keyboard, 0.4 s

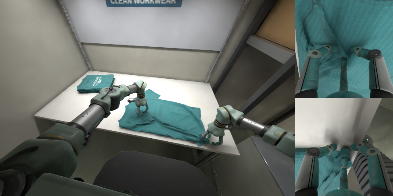R 413 660 276, -4 98 -17, -48 -17 -86, 40, tips 0 -28 147, 24 14 147, -23 13 146. L -55 654 504, -4 98 -21, -63 13 76, 41, tips 0 28 147, 25 -14 146, -24 -14 147. Base. Camera 683, 0 70 72, 100 0 0

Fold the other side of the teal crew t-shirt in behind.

R> r6 q1 z11 thumb 0 -5 0 index 4 2 0 middle -7 4 0 L> a1 r7 s1 i1 e1 z9 thumb 0 5 0 index 4 -2 0 middle -4 -2 0
